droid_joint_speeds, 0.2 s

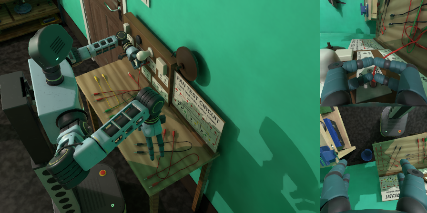R joints 23 126 4 117 -46 98 114, 312 -355 437, 0 0 -100, 0 100 0, 112, tips 19 -66 131, 19 66 131, -19 66 131, -19 -66 131. L joints 13 41 0 78 114 -84 -83, 499 273 183, 26 -93 -26, -9 25 -97, 0, tips 19 6 109, 19 -6 109, -19 -8 109, -19 8 109. Torso joints 743. Base. Camera 103 -936 1382, 25 59 -77, 93 -37 2

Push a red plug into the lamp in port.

[0.00, 0.00, 0.00, 0.00, 0.00, 0.00, 0.00, 0.00, 0.000, 0.000, 0.000, 0.000, 0.000, 0.000, 0.000, 0.000, 0.000, 0.000, 0.000, 0.000, -0.02, 0.00, 0.01, 0.02, 0.00, 0.00, 0.00, 1.00, 0.000, 0.017, 0.003, 0.000, -0.016, 0.004, 0.000, -0.014, 0.005, 0.000, 0.014, 0.004, 0.000, 0.000, 0.000, 0.00]
